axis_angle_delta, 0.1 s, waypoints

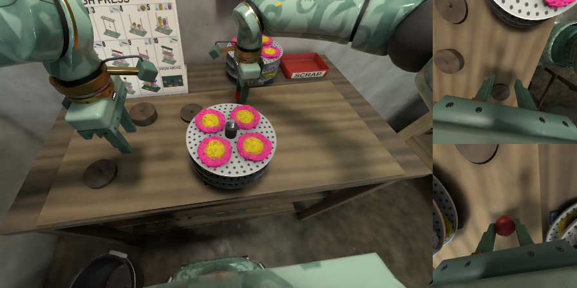R 627 -140 65, -1 0 -100, 100 2 -1, 40. L 433 149 144, 0 0 -100, -100 -1 0, 44. Base. Head -7 56. Camera 206 -9 429, 55 -7 -83, -12 -99 0

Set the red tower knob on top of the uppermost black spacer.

right position: -1.5 1.1 3.9; rotation: 0.00 0.00 1.00 16.0; gripper: 3.0
left position: 0.0 0.0 0.0; rotation: -0.16 -0.54 0.83 0.4
base: 0.0 0.0 0.0
head: 0.3 0.0
